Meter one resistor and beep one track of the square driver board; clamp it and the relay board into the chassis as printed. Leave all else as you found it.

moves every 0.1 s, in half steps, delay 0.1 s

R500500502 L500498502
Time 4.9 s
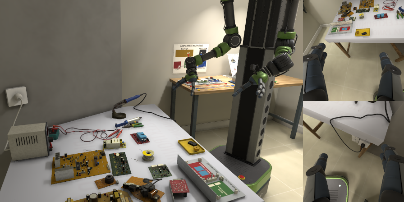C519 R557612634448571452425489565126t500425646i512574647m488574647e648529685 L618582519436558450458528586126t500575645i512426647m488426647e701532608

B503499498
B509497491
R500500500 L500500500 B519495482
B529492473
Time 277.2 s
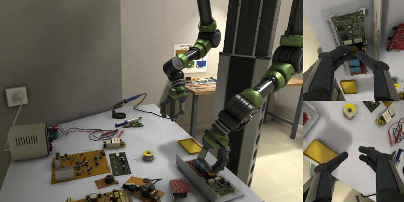C519 R524606501466591477412477542025t500478645i512521646m488521647e581521581 L558625428501600501401501486008t500513644i512488645m488488646e637534478

L501502498499518502500m500507497
L501502498499556502500t500491496i500506497m500508497
L501502498498594500500t500490496i500507497
L500502498498620500500t500489495m500509496
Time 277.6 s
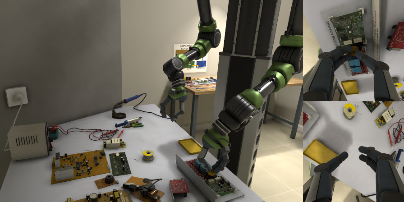C519 R524606501466591477412477542025t500478645i512521646m488521647e581521581 L558625428500600500400500494007t500513644i512488645m488488646e637534478

L500502500498634500500t500488495i500508497
L500502500500640500500
L500502500500642500500t500487494i500509496m500511496
L502502500502642500500
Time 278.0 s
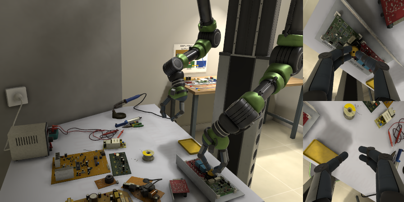C519 R524606501466591477412477542025t500478645i512521646m488521647e581521581 L558625428500600499418501557007t500513644i512488645m488488646e630533472

L502502501502642500500
L502502501501642498500
L502502501500642498500
L504502501500642498500
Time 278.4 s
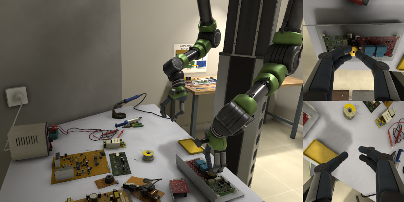C519 R524606501466591477412477542025t500478645i512521646m488521647e581521581 L558625428499600499479501598007t500513644i512488645m488488646e620531463

L504502501500642498500
L504500501500642498500
L504500501499628496500
L504500501499588496500
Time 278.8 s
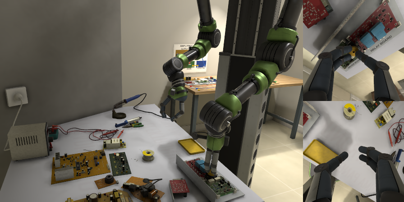C519 R524606501466591477412477542025t500478645i512521646m488521647e581521581 L558625428498600499552501586007t500513644i512488645m488488646e611529459

L504500501499548496500
hold
L506500500
hold
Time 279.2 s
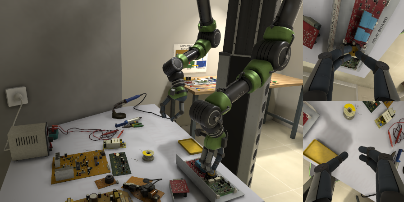C519 R523606501466591477412477542025t500478645i512521646m488521647e581521581 L558625428499600499580501560007t500513644i512488645m488488646e608528459

hold
L506502500501500498500t500488495m500510496
L507504502501492498500t500494497i500504498m500505497
L507504502501454498500t500502501i500498501m500498500
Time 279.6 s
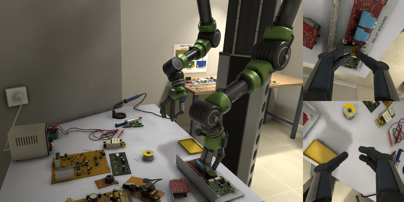C519 R523606501466591477412477542025t500478645i512521646m488521647e581521581 L558625428500600500581500559007t500512644i512488645m488488646e608528459

L507504502500408498500t500506502i500495501m500495501
L504502501500372498500t500508502i500495501m500495501
L504502501500354500500t500509503i500495501m500495501
L502502500500346500500t500508502i500496501m500498500
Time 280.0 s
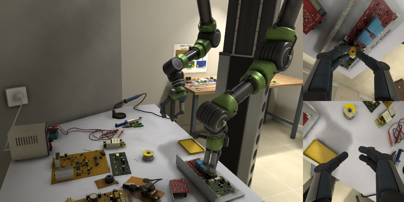C519 R524606501466591477412477542025t500478645i512521646m488521647e581521581 L559626428500600500547500588016t500517645i512484646m488484646e610528458

L502500500500344500500t500502501i500498501
L500498500500344500500t500499500
L500498500500344500500i500501500
L500498500500346502500t500497499
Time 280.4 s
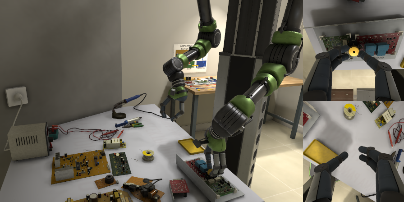C519 R524606501466591477412477542025t500478645i512521646m488521647e581521581 L559626428501600500467501594022t500521646i512481647m488482646e620531463

L500498500499346502500
L500498500499346502500
L502498500499348502500t500497499
L501498498499362502500
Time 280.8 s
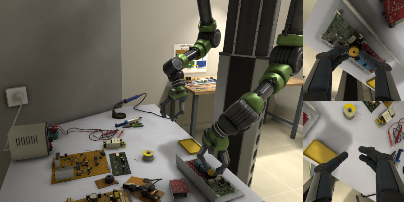C519 R524606501466591477412477542025t500478645i512521646m488521647e581521581 L559626428502600500408502540021t500520646i512482647m488482646e631533472

L501500498499378502500t500496498
L501500498498394500500
L500500500496424501500t500496499
hold
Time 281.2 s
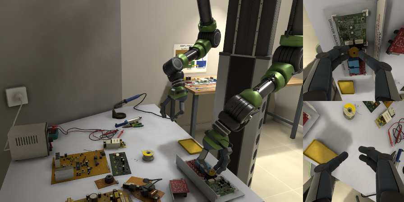C519 R524606501466591477412477542025t500478645i512521646m488521647e581521581 L559626428501600501403502475019t500518645i512482647m488482646e637534478

Lt500497500
L500500500
L502500500500498500500
Lt500499500
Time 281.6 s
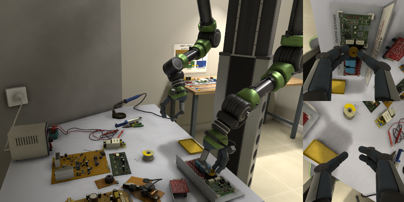C519 R524606501466591477412477542025t500478645i512521646m488521647e581521581 L558626428501600500407500463018t500517645i512482647m488482646e639534479

Lt500500501i500504499m500503500
L500500500t500501500i500506499m500505500
L498498500500504502500t500501500
L500500500500528502500t500499500i500500499m500499500
L500500500500556500500t500494498i500502499m500503498
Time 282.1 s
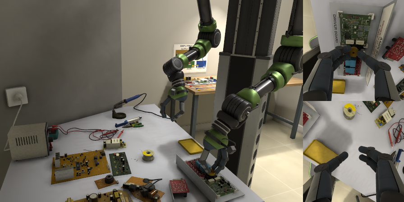C519 R524606501466591477412477542025t500478645i512521646m488521647e581521581 L558625428500600500407500463014t500518645i512487646m488486647e639534479

L500500500500582500500
L499500502500608500500m500503499
L499500504500630502500t500495499i500502500
L499500504500646502500t500496499i500502499m500502499
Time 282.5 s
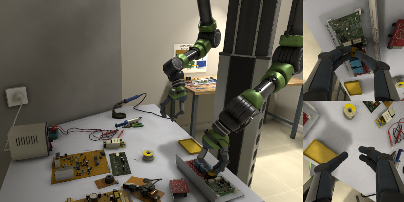C519 R524606501466591477412477542025t500478645i512521646m488521647e581521581 L558625428501600500400501505009t500514644i512488645m488487645e637534478

L501500504502654501500t500495499i500502499m500503499
L501500506502656501500t500495498i500502499m500504499
L503500505502656501500t500494498i500503499
L503500505502656500500t500493497m500505498
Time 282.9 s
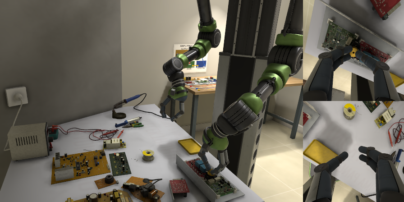C519 R524606501466591477412477542025t500478645i512521646m488521647e581521581 L558625428500600499435501576008t500513644i512489645m488487646e628533470

L505500505502656500500i500504499m500506498
L505500503501658498500t500492497m500507498
L507500502501656498500t500491496i500505498m500508497
L507500502501656498500t500490496i500506498
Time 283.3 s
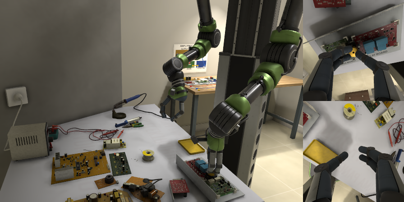C519 R523606501466591477412477542025t500478645i512521646m488521647e581521581 L558625428499600499513501599008t500513644i512489645m488487646e617531461

L506500500500654498500i500507497m500509496
L506500500500620498500t500489495
L506500500500574498500
Lt500488495i500508497m500511496
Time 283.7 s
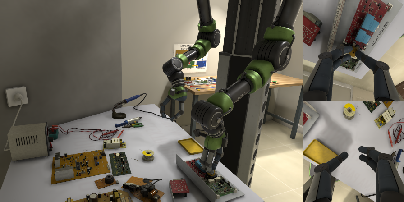C519 R523606501466591477412477542025t500478645i512521646m488521647e581521581 L558625429499600500577501563008t500512644i512489645m488487646e609528459

hold
hold
hold
L502498501500500500500
hold
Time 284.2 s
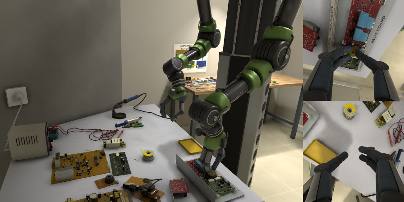C519 R523606501466591477412477542025t500478645i512521646m488521647e581521581 L558625429499600501583500556008t500512644i512488645m488486646e608528459

hold
hold
L502498501500500500500
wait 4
L504500499498498499500t500490495m500511495
L506502499498490499500t500496498i500503498m500506498
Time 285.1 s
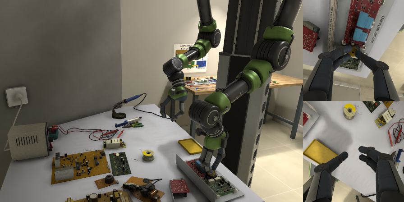C519 R524606501466591477412477542025t500478645i512521646m488521647e581521581 L558625429499600501583500555008t500511644i512488646m488486646e608528459

L505502497498452499500t500504501i500497501m500499500
L503502497498406499500t500507502i500495501m500497500
L503502497498370499500t500508502i500494501m500497500
L501500498498350500500i500495501m500497501
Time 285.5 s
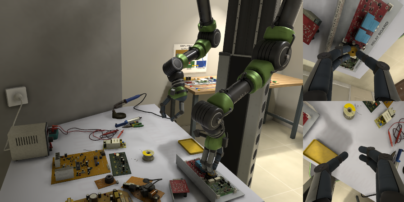C519 R523606501466591477412477542025t500478645i512521646m488521647e581521581 L558625429500600500566500575014t500516645i512485646m488484646e609528458

L500500500500344500500t500502501
L500498500500344502500i500499500m500499500
L499498502500344502500t500499500i500501500
L500498502500344502500
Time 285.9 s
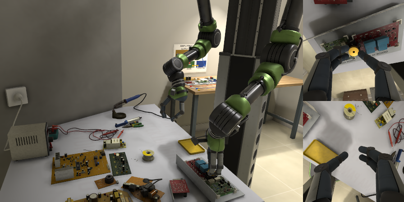C519 R524606501466591477412477542025t500478645i512521646m488521647e581521581 L558626428500600499489501599021t500520646i512481647m488482647e617530461

L500498500500344502500
L502498500500344502500
L502498500500344502500
L502498500500346502500t500498499
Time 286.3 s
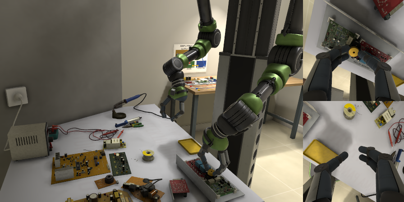C519 R524606501466591477412477542025t500478645i512521646m488521647e581521581 L558626428501600500419501559020t500519646i512482647m488482646e628533470

L500500500499360502500
L500500500499376502500
L500500500499392502500
L498498499499424502500
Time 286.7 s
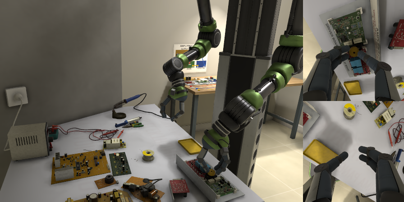C519 R524606501466591477412477542025t500478645i512521646m488521647e581521581 L559625428502600501401502488019t500519645i512482647m488482646e636534477

L498500500499456502500
Lt500499500
hold
hold
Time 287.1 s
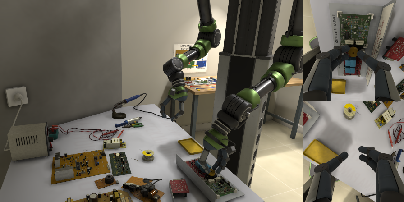C519 R524606501466591477412477542025t500478645i512521646m488521647e581521581 L558626428500600500407500463018t500518645i512482647m488482646e639534479

hold
Lt500497500i500504500m500503500
L500500500500504500500t500496500i500505500m500504500
L500500502500530500500t500501500i500505500m500504500
L502500501500558500500t500502500m500505500
